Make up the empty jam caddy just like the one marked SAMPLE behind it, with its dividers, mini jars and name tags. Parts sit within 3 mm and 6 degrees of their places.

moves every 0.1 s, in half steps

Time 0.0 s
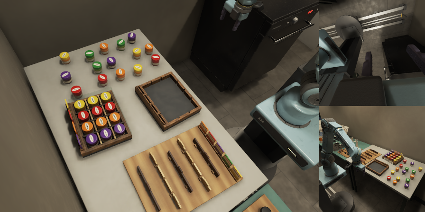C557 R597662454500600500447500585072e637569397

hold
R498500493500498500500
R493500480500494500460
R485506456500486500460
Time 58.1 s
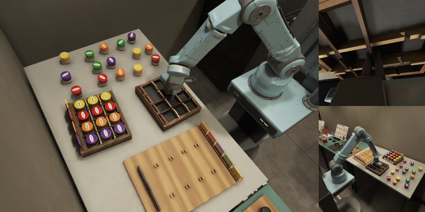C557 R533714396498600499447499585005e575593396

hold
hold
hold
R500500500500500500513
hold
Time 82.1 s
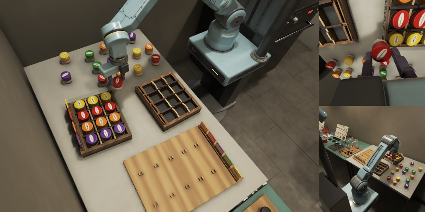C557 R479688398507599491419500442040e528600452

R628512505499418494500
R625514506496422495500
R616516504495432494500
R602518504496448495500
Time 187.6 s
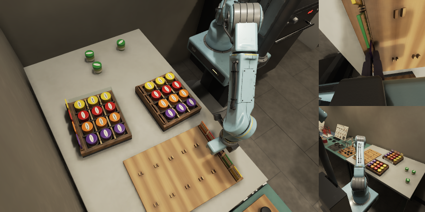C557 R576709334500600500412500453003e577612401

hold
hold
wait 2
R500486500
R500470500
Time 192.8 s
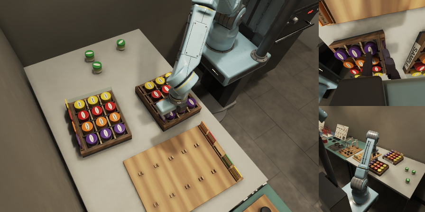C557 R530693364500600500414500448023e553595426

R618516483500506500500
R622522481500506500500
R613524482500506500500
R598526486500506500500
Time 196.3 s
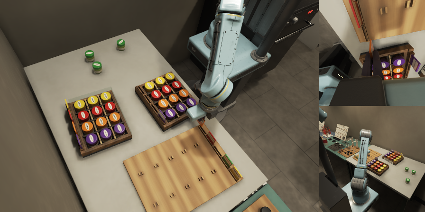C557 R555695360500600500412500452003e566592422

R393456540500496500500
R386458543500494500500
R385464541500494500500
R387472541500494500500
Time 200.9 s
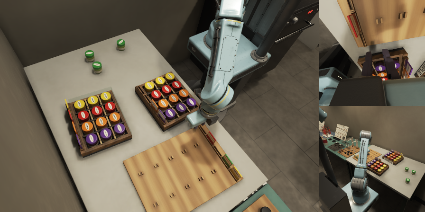C557 R557696354500600501412500452023e568597416

R570524462
R545520476
R521512488
R508506496
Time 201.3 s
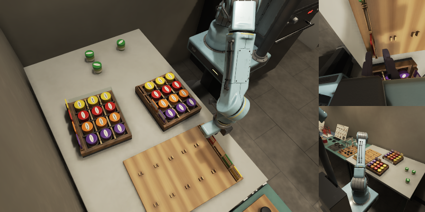C557 R570701346499600500412500453023e573600410

R504502498
hold
hold
hold
R498508499
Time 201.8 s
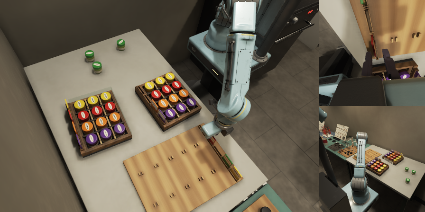C557 R571702346500600500412500453023e574601410

R498518499498502499500
R497530500
R499532502
R498528499
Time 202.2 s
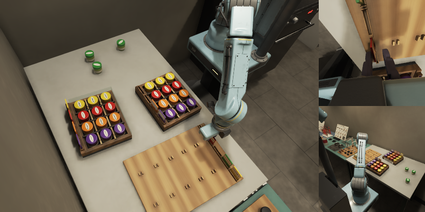C557 R571707346500600500411500454023e573603408

R497516498
hold
hold
R500500500500500500477
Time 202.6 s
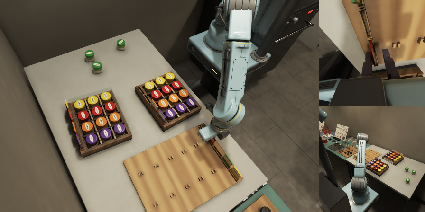C557 R570709346500600500411500454023e572605407

hold
hold
hold
hold
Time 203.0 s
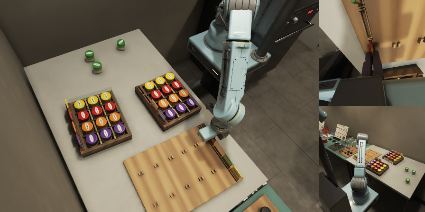C557 R570709346500600500411500454003e572605407

hold
hold
hold
R500486500
R500470500
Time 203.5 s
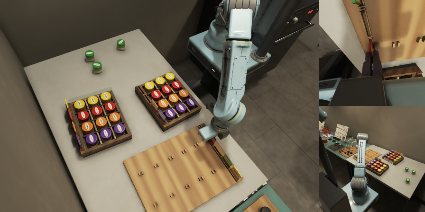C557 R570707346500600500411500454003e572604408

R496458502
R490456507
R465458524500498500500
R437458541
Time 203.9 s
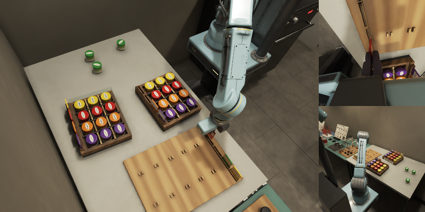C557 R567699348500600499412500453003e571599413

R412458554501496498500
R401460563
R397464568500496500500
R393466570
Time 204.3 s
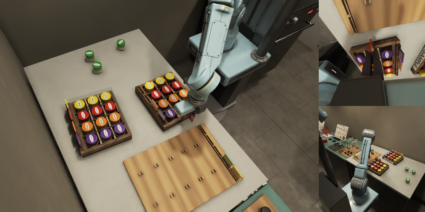C557 R547690361501600500413500451003e561591425

R393470570500496500500
R390474570
R392476569500496500500
R394482568
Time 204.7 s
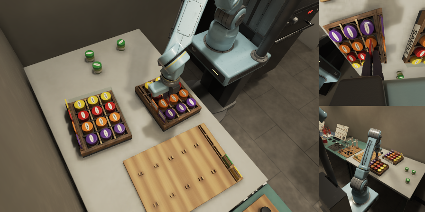C557 R520684379501600499414500448003e552588438

R403494563502498501500
R418506554
R451526533500498500500
R478542513
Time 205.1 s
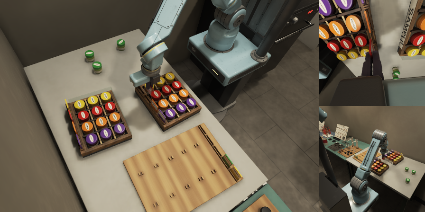C557 R506687388501600500415501447003e544589444

R493542502
R499532502
R502518501
R501508498
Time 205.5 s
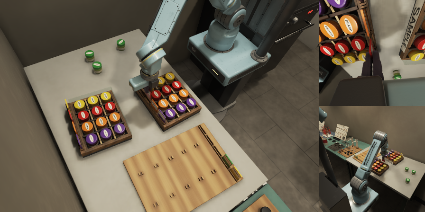C557 R506693388501600500415500447003e541592443

R500504500
R500502500
hold
hold
hold
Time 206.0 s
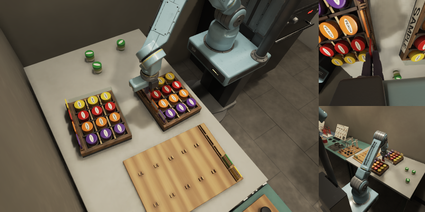C557 R506693388501600500415500447003e541593442

R500514500
R500526500
R500528500
R500520500
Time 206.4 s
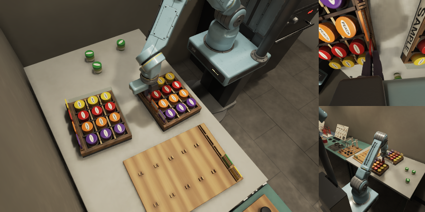C557 R506698388501600500415501447003e540595441

R500518500
R500520500
R500516500
R500510500
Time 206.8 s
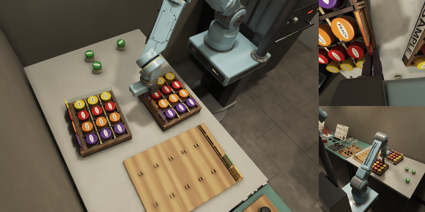C557 R506702388501600500415500447003e539596440

R500506500
hold
hold
R500500500
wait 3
R500500500500500500513
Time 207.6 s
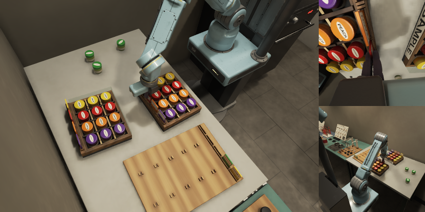C557 R506702388501600500415500447003e539597440

hold
hold
hold
R500498500
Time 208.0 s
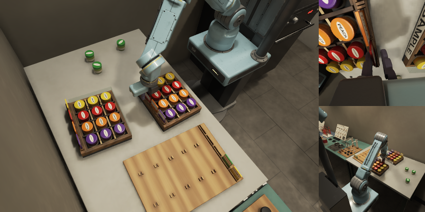C557 R506702388501600500415500447019e539597440

R502490501
R504478501
R506464499
R514460491
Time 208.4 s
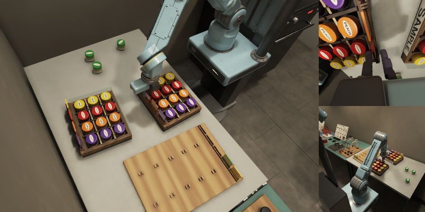C557 R507696388500600500415500447019e540594441

R531466471
R554478451500502500504
R573490432
R586496422500502500500
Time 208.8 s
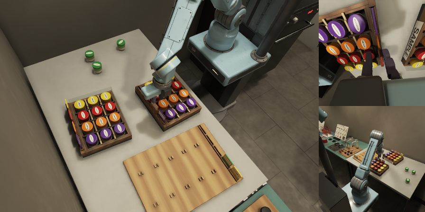C557 R519692376500600499415500448023e547592437

R592500416500502500500
R591502418500504500500
R591506418
R590508420500502500500
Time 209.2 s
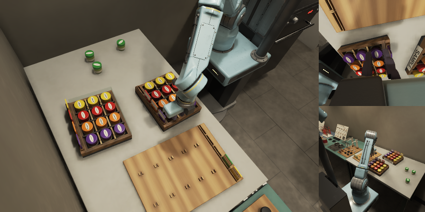C557 R539692358500600500414500450023e556595425

R590508420500502500500
R591508418500502500500
R592512416500502500500
R592512416500502500500
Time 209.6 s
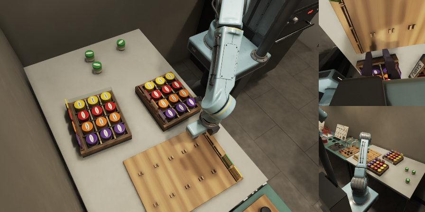C557 R556694343500600500413500451023e566602412

R589514417500502500500
R589514417500502500500
R590516420500502500500
R587516423
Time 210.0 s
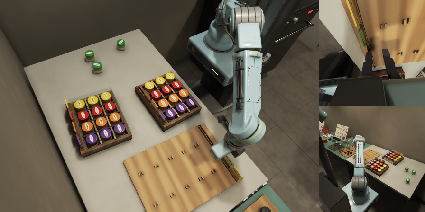C557 R578698323500600500412500453023e578614399

R578518428500502500500
R563518442
R539516464
R522510481
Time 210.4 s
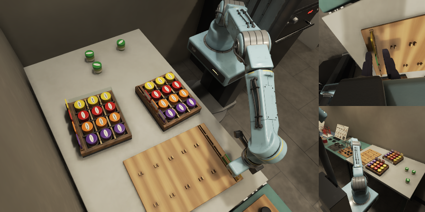C557 R589701312500600501412500453023e588629391

R509506492
hold
R501500498
hold
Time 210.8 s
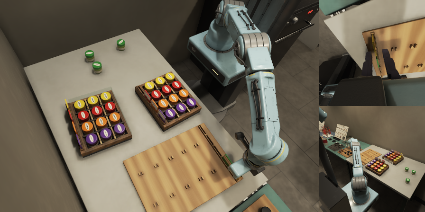C557 R590701311500600500412500453023e589631390

hold
hold
R497512498498500499500
R494522495
R495532496
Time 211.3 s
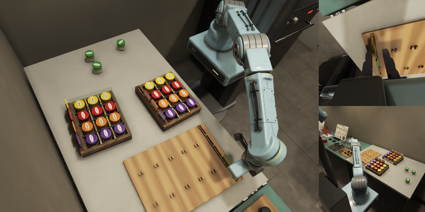C557 R589704311500600500412500453023e589632389

R498532499
R498526499500502500500
R494516498
hold
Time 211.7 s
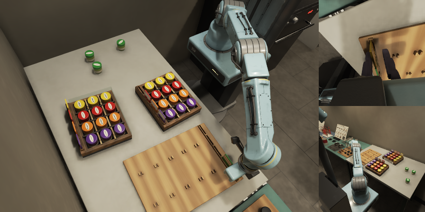C557 R589709310500600500411500454023e588635388

hold
R500500500500500500477
hold
hold
